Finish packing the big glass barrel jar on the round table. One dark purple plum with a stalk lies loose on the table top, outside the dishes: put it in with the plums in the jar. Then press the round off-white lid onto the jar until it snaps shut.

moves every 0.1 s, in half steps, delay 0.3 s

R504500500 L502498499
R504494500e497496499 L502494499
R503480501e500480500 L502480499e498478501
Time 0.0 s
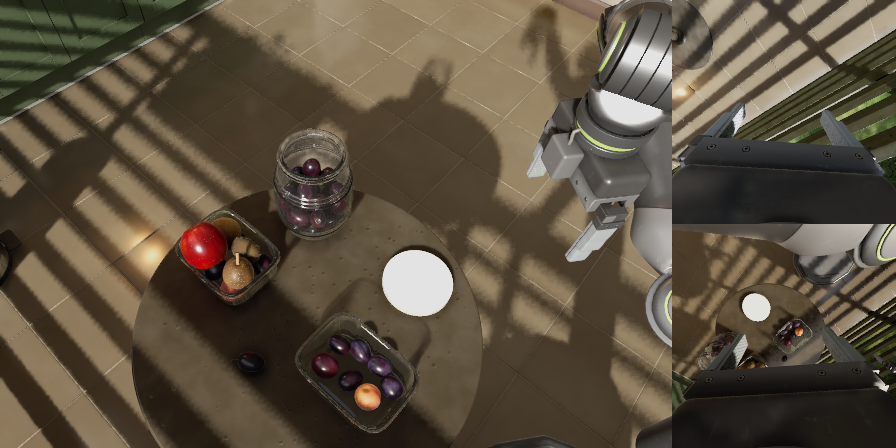C557 R567623336500600500516500401110e601601391 L491729173500600500516500401110e562691177

R504464500e511456495 L503462498e497464499
R504452500e535430488 L503450498e497456499
R505450497e538426486 L503450498e496454500
R505454497e520440490 L502454499e496454500
R502464499e489468505 L502462499e498458501
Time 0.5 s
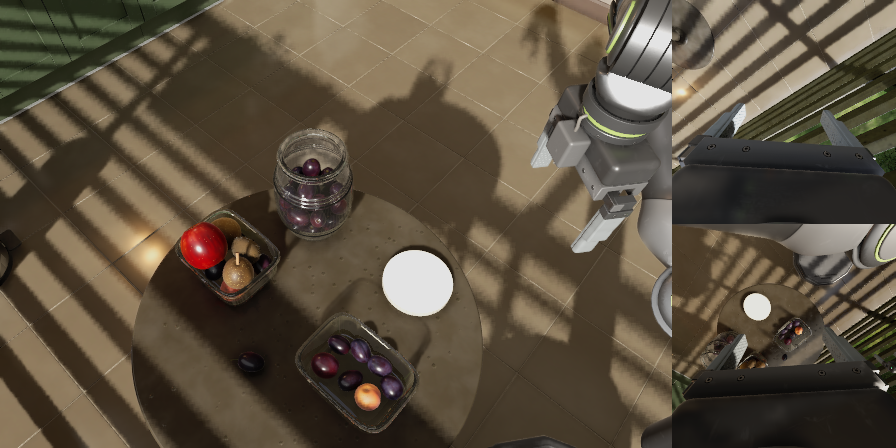C557 R567619336500600500516500401110e603596391 L491725173500600500516500401110e562687177

R500478500e443510518 L502478499e499464503
Re454518514
hold
R507500500
Re500502500
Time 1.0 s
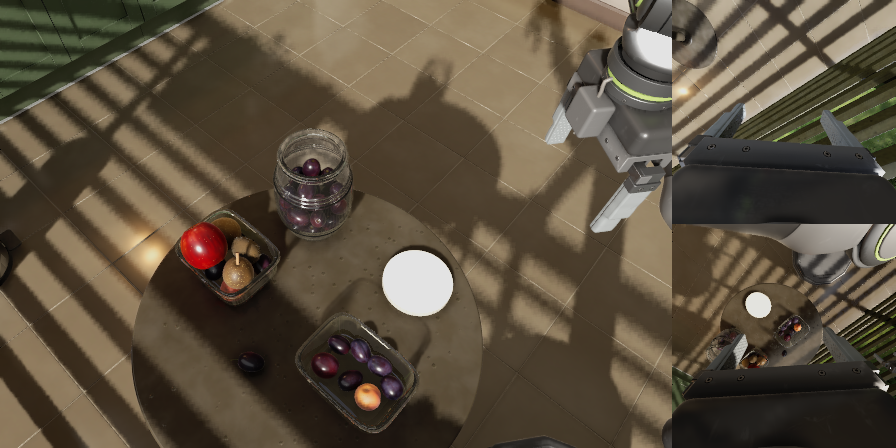C557 R567608336500600500516500401110e603585391 L491714173500600500516500401110e562676177

hold
R501500502 L502498499
R493500500499500503500
R479500501496500505500
R465498500492500510500
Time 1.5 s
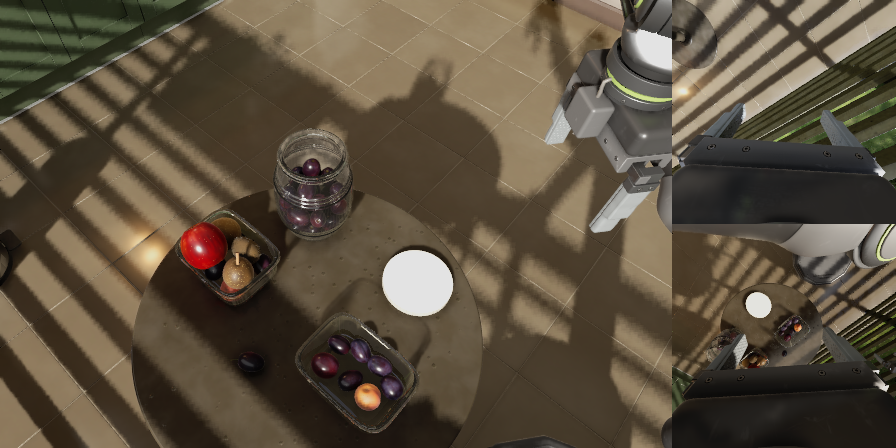C557 R567608336500600500516500401110e601586391 L491714173500600500516500401110e562676177

R444500501489500513500e455534506
R428500501488500514500e457536503
R417502501484500517500e444544504
R401506502484504519500e434556500
R388512505482506520500e428566497
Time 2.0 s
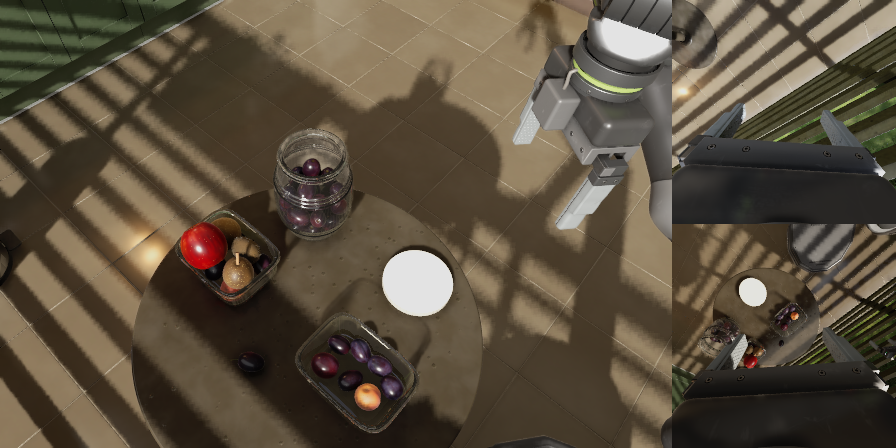C557 R556608336492600493516495401110e596590392 L491714173500600500516500401110e562676177

R378520506479508520500
R370530509481512519500
R365542512483516518500
R363558513483518515500
R366576514486520511500
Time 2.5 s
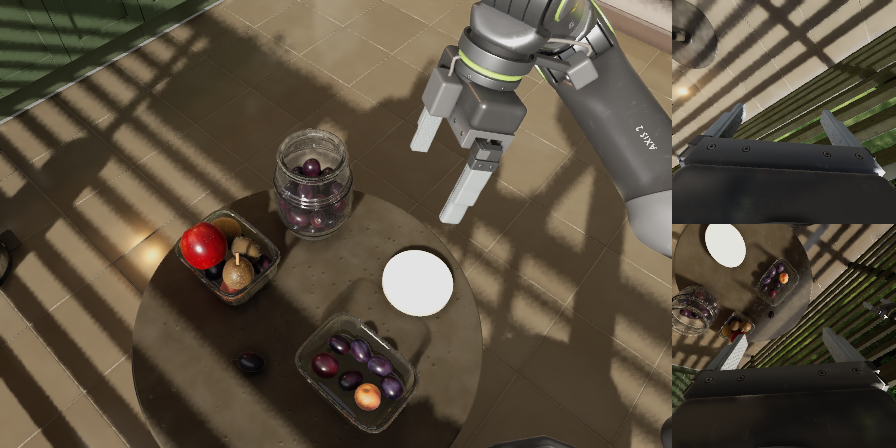C557 R525612338476594477513480403110e579604392 L491714173500600500516500401110e562676177

R372594512490522506500
R381614509494524501500
R397628504499522498500
R413640499501520495500
R432648492506518491500
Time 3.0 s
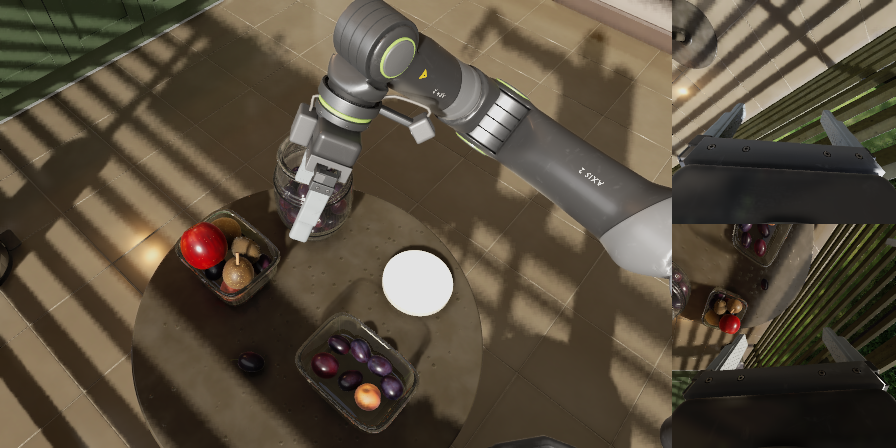C557 R492629342464588470500468405110e560630383 L491714173500600500516500401110e562676177

R450652486509516488500
R466646479511514487500
R482640474512510486500
R495628473512506486500
R504612472511504487500
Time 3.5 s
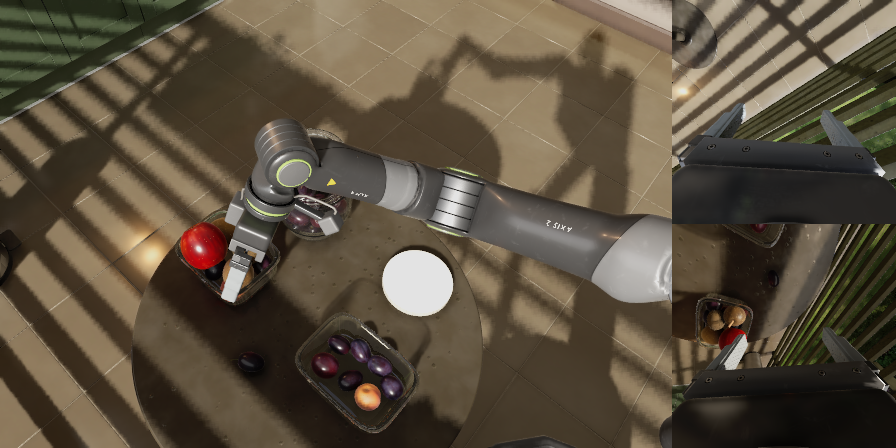C557 R469668341466591478481470406110e550655364 L491714173500600500516500401110e563676177

R508594471512502488500
R512576474510500489500
R512554481508500493500
R511534487504500495500
R508514493
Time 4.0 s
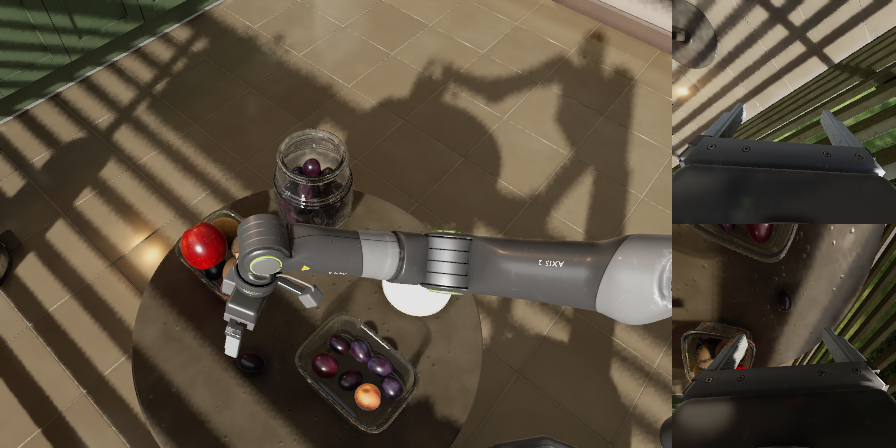C557 R467704333479597490473485405110e548671347 L491714173500600500516500401110e563676177

hold
hold
hold
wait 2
R503494498
hold
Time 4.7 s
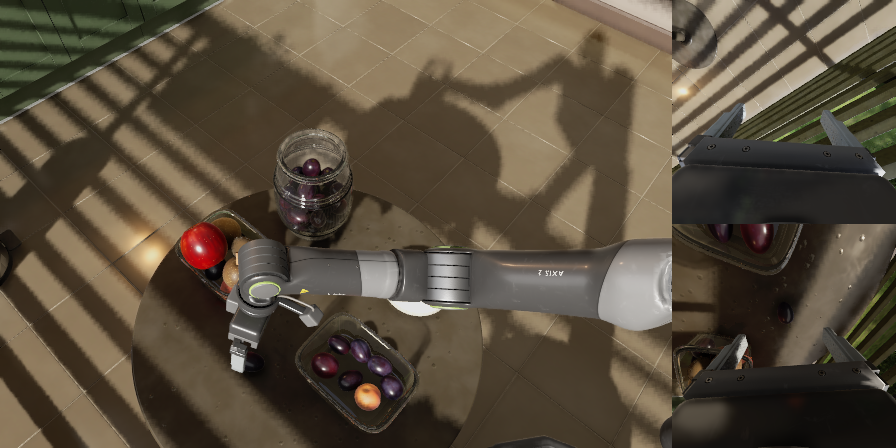C557 R468711331482598493472488405110e549675343 L491714173500600500516500401110e562676177

R503496498
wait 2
R503514498500498500460
R503530498500498500460
R503534498500500500460
R502528499
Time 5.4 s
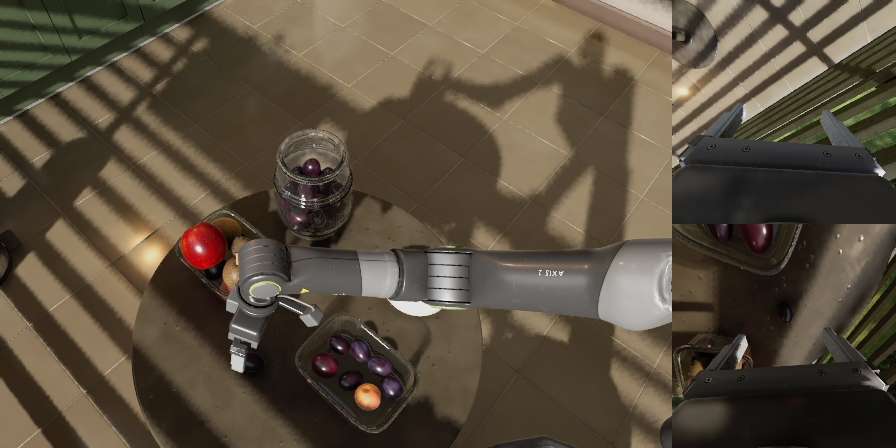C557 R468710331482598493472488405110e549675343 L491714173500600500516500401110e562676177

R502516499501500502464
hold
hold
hold
hold
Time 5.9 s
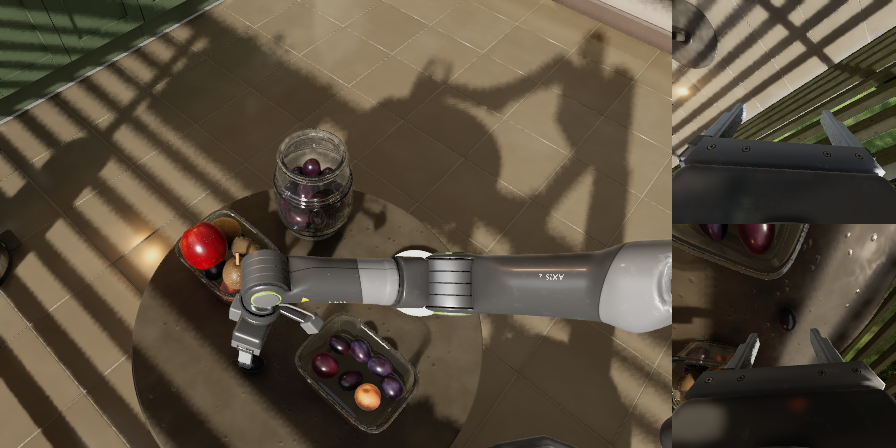C557 R469718331482598493473488405067e551677341 L491714173500600500516500401110e562676177

hold
R502510496500500500496
R500526493
R497542490
R494548490
R494548490
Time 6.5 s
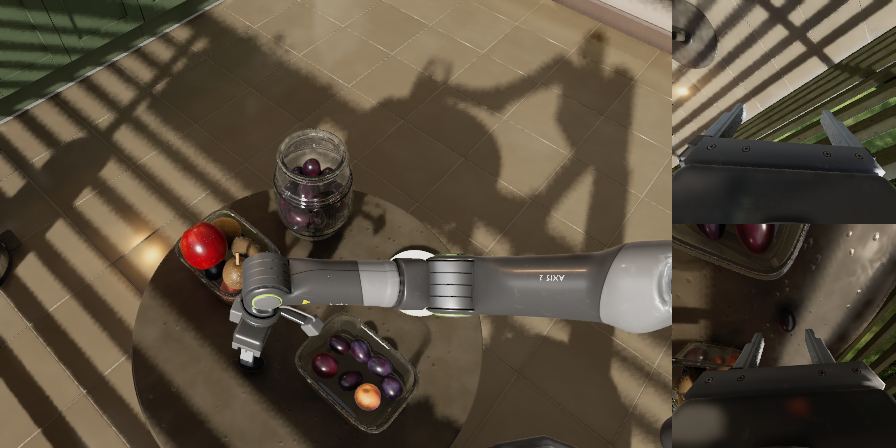C557 R468720330482598493473488404060e551678341 L491714173500600500516500401110e562676177

R496542493
R497532495
R498522497
R499510498
R502502499
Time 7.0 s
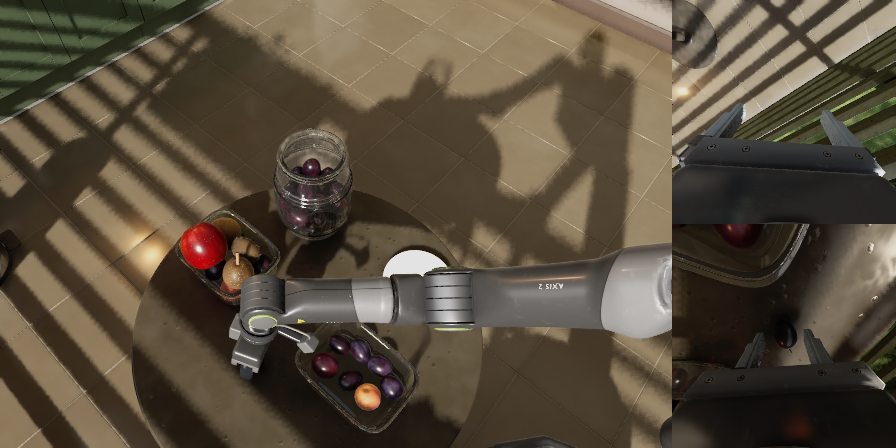C557 R467733328483598493473488404056e550680336 L491714173500600500516500401110e562676177

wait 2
R503498498500500500497
R503498498500500500496
hold
R503496501
R503496501500500500497
hold
